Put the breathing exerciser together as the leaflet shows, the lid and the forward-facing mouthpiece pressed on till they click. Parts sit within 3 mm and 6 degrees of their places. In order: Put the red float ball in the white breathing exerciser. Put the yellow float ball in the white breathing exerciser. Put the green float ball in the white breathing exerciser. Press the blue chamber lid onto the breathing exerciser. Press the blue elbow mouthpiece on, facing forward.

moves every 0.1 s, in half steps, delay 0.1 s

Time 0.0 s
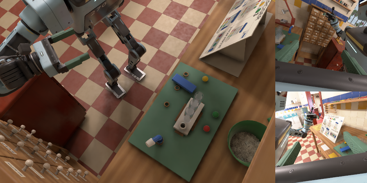C565 R443630352585507552552496415110e336668349 L541643436431507428428482567110e547701508

hold
B502502503
B507509510
B513517520
B518524528
B522529533
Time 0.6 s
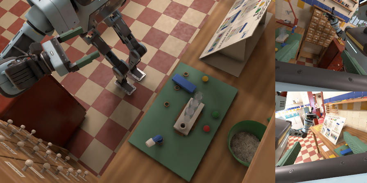C565 R453630353583507555555496417110e344668347 L548643442434508425425482564110e550701513

B523531535
B522529534
B518524529
B514518521
B507509511
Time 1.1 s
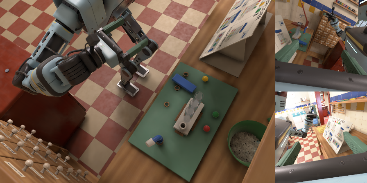C565 R486630361576508565565496424110e379668341 L570643460444507418418481554110e562701531

hold
hold
hold
hold
hold
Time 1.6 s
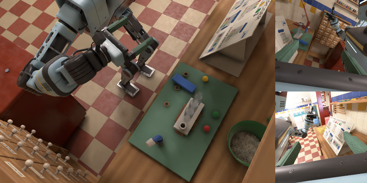C565 R488630361575507566566496425110e384668340 L571643462445507417417482553110e564701534

hold
hold
hold
hold
R503506488504502499500
R505512474509502498492
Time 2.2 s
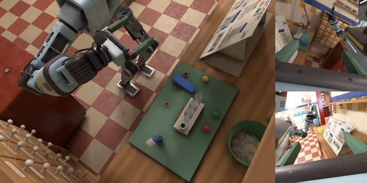C565 R489630361575507566566496425110e384668340 L571643462445507417417482553110e564701534

R509522451516504496500
R516530430522508495490
R524538415526510496500
R529542412527512499493
R541546416526514505500
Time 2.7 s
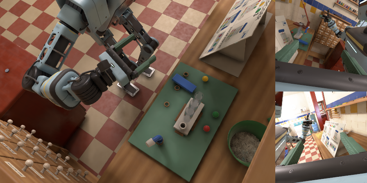C565 R492637346579494561562507422095e386674341 L571643462445507417417482553110e564701534

R550550418522514512492
R559550423518514519500
R568554431517516523492
R574556437518518527500
R577558444517518531493
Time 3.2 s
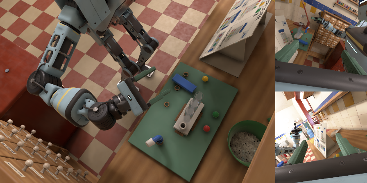C565 R506650324587493549548530418071e394672336 L571643462445507417417482553110e564701534

R572556453512516532500
R566554461508516533494
R565552465507518535500
R561552471507518535494
R556550475505516534500
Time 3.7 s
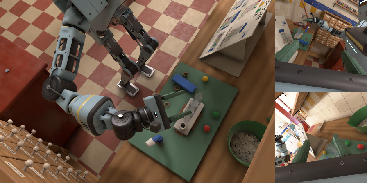C565 R525666311592515535523550417058e410673331 L571643462445507417417482553110e564701534

R551546478504516534495
R546544481502518533500
R544544482501518535500
R539540485501518535500
R534536488502516533500
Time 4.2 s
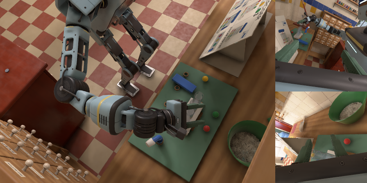C565 R539679305587543522493557418047e424669327 L571643462445507417417482553110e564701534

R528536489502518533500
R525534490499518535500
R521530491500518533500
R518526494500518533500
R514524495498518532500
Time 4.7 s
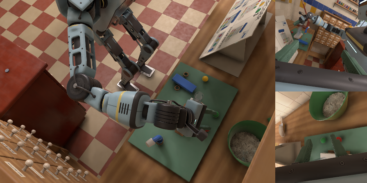C565 R546689302572568510463551422047e438664327 L571643462445507417417482553110e564701534

R511520497498520532500
R509516498498520532500
R506512502498520532500
R501510502498520532500
R499508504498520531500
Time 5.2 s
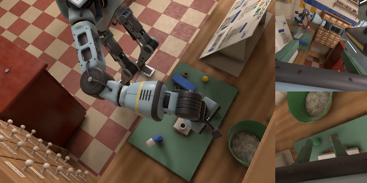C565 R549694301549587498436534432047e452658328 L571643462445507417417482553110e564701534

R498504506498522531500
R498502508496522530500
R496502507496522530500
R494508507496520530500
R497526505498516524500
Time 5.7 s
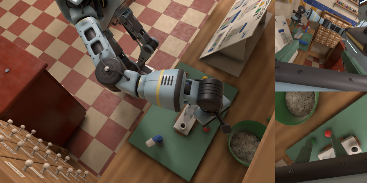C565 R549696302520597489416512447047e466652334 L571643462445507417417482553110e564701534

R499542502498512516500
R500544500
R501532498
R502518499
R502506501
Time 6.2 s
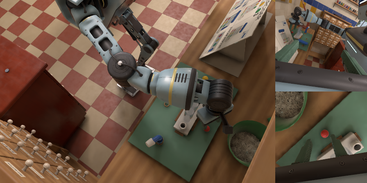C565 R548704303506599487411500455047e473654338 L571643462445507417417482553110e564701534

hold
R498498499502500501500
hold
hold
R497510497
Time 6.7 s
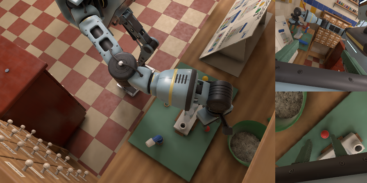C565 R548705303506599488411500454047e474654338 L571643462445507417417482553110e564701534

R494522492500500500494
R490536489
R492544490498500499490
R496540493
R502528494
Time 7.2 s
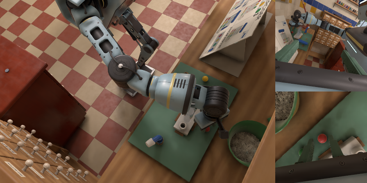C565 R546712301506599487411500454037e472657338 L571643462445507417417482553110e564701534

R501514498
R500504500
hold
R500500500500500500463
hold
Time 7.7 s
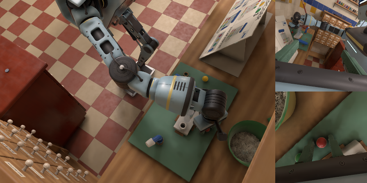C565 R546716300506599487411500454037e473659338 L571643462445507417417482553110e564701534

hold
hold
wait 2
R500490500501498498500
R498476499499496498500
R498454501495490495500
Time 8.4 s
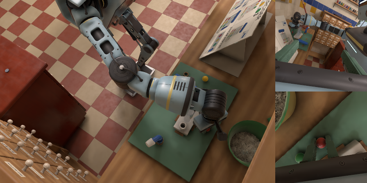C565 R546715300507599487411500454023e472659338 L571643462445507417417482553110e564701534

R499434504493484494500
R497418512490480491500
R492412523488478491500
R484414537488478491500
R481422551490478491500
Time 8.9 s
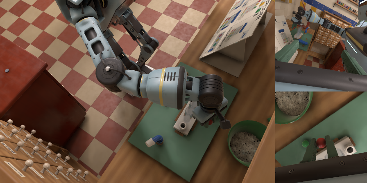C565 R546697303516597480419502441023e463652332 L571643462445507417417482553110e564701534

R476434560490478489500
R474446568490476489500
R475466564490478491500
R480484553490480491500e465494491
R489502532493486494500e470498494
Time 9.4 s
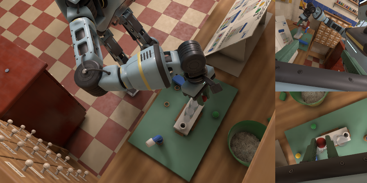C565 R539680319530592475434501425023e448647327 L571643462445507417417482553110e564701534

R496514515497492497500
R499512504
R498510501500498500500
hold
hold
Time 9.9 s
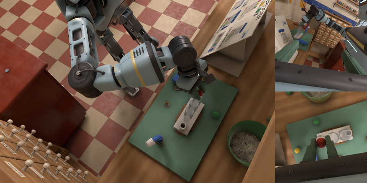C565 R537681324535590474440500420023e444648326 L571643462445507417417481553110e563701534

R504506499
R506512500
R506516502
R504514501500500500517
R502508501
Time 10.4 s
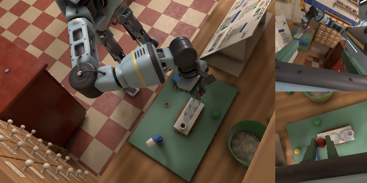C565 R538683324536590474440500420023e445649327 L571643462445507417417482553110e563701534

hold
hold
R500498500500500500503
R497490505500498500500
R495482517500496500503
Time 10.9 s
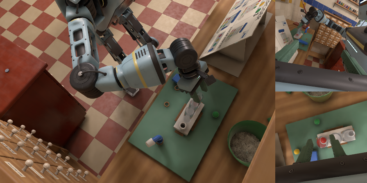C565 R539684324535590474440500420043e445649327 L571643462445507417417482553110e564701534

R503488544500492500500
R515500570500488500500
R525518585500488500500
R532534591500488500500
R533548587499486502500e546516512
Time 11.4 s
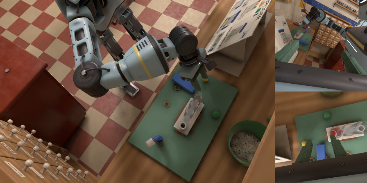C565 R541684338538590477447500415046e449649328 L571643462445507417417482553110e563701534

R531558580500484500500e544520514
R525566562500486500500
R518568542500490500500
R508556523502492501500
R502536507
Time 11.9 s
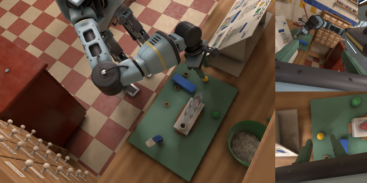C565 R549700357539590481458499409046e460656331 L571643462445507417417482553110e564702534

R500518500
hold
hold
hold
R503508497
R506520493499498498495
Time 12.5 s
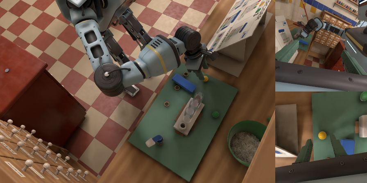C565 R549705358540590483460500409046e460659332 L571643462445507417417482553110e564702534

R510534492
R513540491500500500491
R514536493
R509526496
R504512499
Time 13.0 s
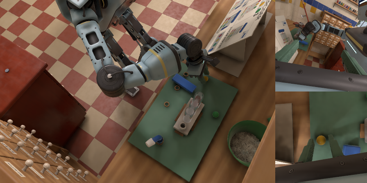C565 R552713356540590482460500408037e461663332 L571643462445507417417482553110e564702534

R502502499
hold
R500500500498500499463
hold
R500500500500500500500
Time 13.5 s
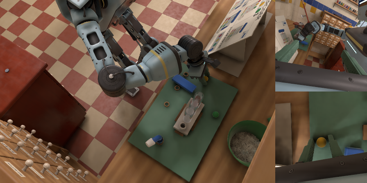C565 R553715356541590482460499408029e462664333 L571643462445507417417482553110e564702534

hold
hold
hold
R493490502502502501500
R484476504502504501500
R475452502500508500500e486470490
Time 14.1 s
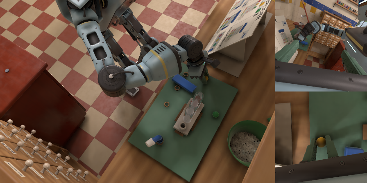C565 R552714356540590482460500408023e461664333 L571643462445507417417482553110e564702534

R466432497500510500500
R462418480500512500500
R459418460499514502500
R460424440501514502500
R466434425502514501500
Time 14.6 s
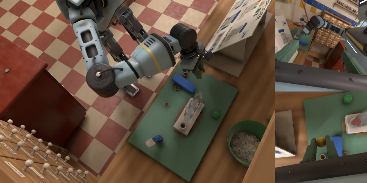C565 R543696352539590478451500413023e454654329 L571643462445507417417482553110e564702534

R471444414500514500500
R472454408499514502500e459472491
R475460405500516500500
R477468407498516499500
R489496431498512499500
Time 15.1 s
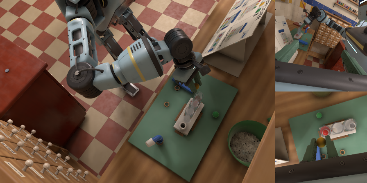C565 R535680329535590474439501421023e443647326 L571643462445507417417482553110e564701534

R501520457500506500500
R506530479
R502526492
R500516500
hold
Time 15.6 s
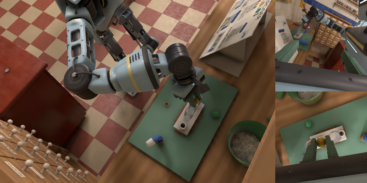C565 R533684317533590472435500424023e440649326 L571643462445507417417482553110e564701534

hold
hold
R500500500500502500517
hold
hold
hold
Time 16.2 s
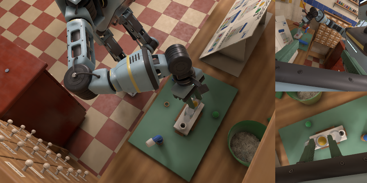C565 R533685318533590471434500425040e440649326 L571643462445507417417482553110e564701534

R504500501
R510498501500506500500
R522494502498514499500
R536490503498522499500
R546488506500528500503
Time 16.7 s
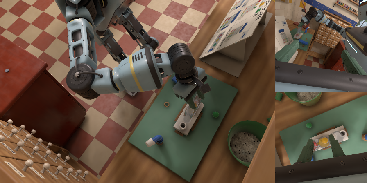C565 R536684318532590469430500428040e444649326 L571643462445507417417482553110e564701534

R550488507498532499500
R550492507498534499504
R546498506498534499500
R540506504498536499500
R536512503498536499500
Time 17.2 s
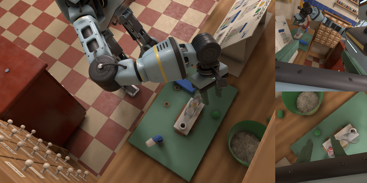C565 R549682319521590461412500452044e462647332 L571643462445507417417482553110e564701534

R532518504498534499500
R526524505498534499500
R520530503498536499500
R516536502498536499500
R512542503498534499500
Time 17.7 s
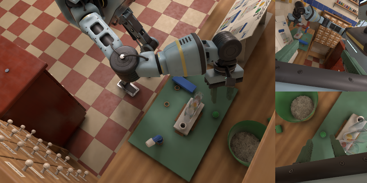C565 R557688320507589455401499484044e477648341 L571643462445507417417482553110e564701534

R508548502498534499500
R504552501498534499500
R500550500498530499500
R498542499498524499500
R498528499498516499500
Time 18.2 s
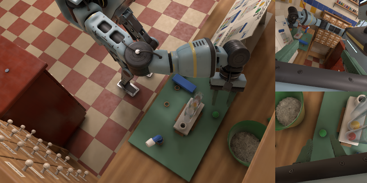C565 R559701320492588454401500516044e487654348 L571643462445507417417482553110e564701534

R498516501500508500500
hold
hold
hold
R500508492
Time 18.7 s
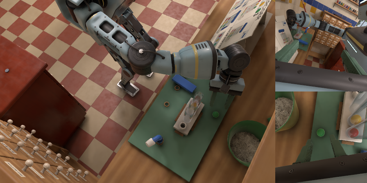C565 R558705320488588454403500524044e488656350 L571643462445507417417482553110e564701534

R496520482500500500497
R494532476
R495536472499498498496
R495534478
R495526486
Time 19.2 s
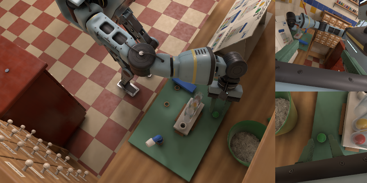C565 R557711315489588454403500524037e487659350 L571643462445507417417482553110e564701534

R500514494
hold
hold
R500500500500500500463
hold
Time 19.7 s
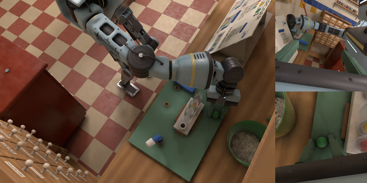C565 R557715314490588454403501523037e487661350 L571643462445507417417482553110e564701534

hold
hold
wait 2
R499492502502496501500
R499478504501490502500
R498456501501480502500
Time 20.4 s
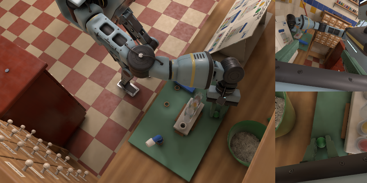C565 R557714314490588454403500522023e486661349 L571643462445507417417482553110e564701534

R494438498502472501500
R489428495502466501500
R483430495502464501500
R472432495502462501500
R463434492502462501500e435464456
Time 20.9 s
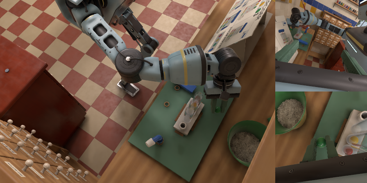C565 R554698313502589454400499495023e477653340 L571643462445507417417482553110e564701534

R451442491504464501500
R442448491504462501500
R440454491502462501500
R440464491502464501500
R442470491502464501500
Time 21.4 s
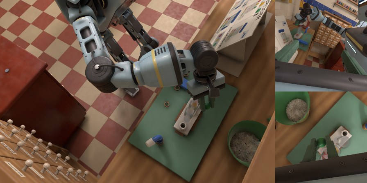C565 R541682312518589459409500460023e456646329 L571643462445507417417482553110e564702534

R448480493502466501500
R462504494502472501500
R480528499502478501500
R492534500
R498528499
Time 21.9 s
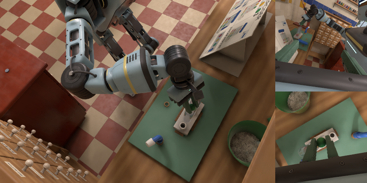C565 R529681310529590467424500435023e439647325 L571643462445507417417482553110e564702534

R500516500500500500500
hold
hold
hold
R501500496
R500500494500500500517
